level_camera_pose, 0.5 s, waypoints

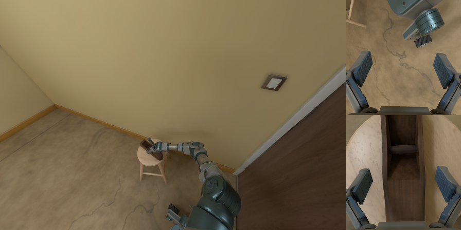R -205 1007 559, -48 80 37, 61 1 79, 96. L -138 975 -275, 11 82 56, 34 50 -80, 94. Base. Head -55 45. Camera 1513, 0 70 71, 100 0 0
R449752390452580537561501579096 L466744181511582556534550420094 B500500500 E500500

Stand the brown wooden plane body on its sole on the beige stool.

R457729383452580536561501579096
